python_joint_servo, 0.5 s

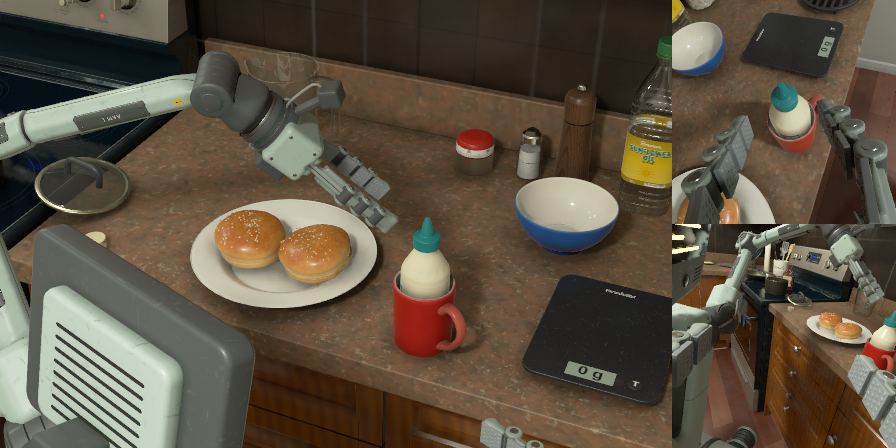R joints 58 35 -7 111 -42 83 -17, 373 -91 231, -31 95 -7, 95 31 -9, 116. L joints 21 125 13 112 -53 60 13, 489 318 221, 71 -19 -67, -26 -97 1, 62. Torso joints 229. Camera 86 -661 896, 28 78 -56, 94 -35 -1
right.servo_j([1.009, 0.609, -0.115, 1.940, -0.737, 1.447, -0.295])
right.gripper.move(0.116)
left.servo_j([0.374, 2.190, 0.226, 1.962, -0.924, 1.041, 0.229])
left.gripper.move(0.062)
torso.move(0.229)

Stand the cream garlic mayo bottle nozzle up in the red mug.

left.servo_j([0.431, 2.190, 0.236, 1.932, -0.886, 1.123, 0.208])
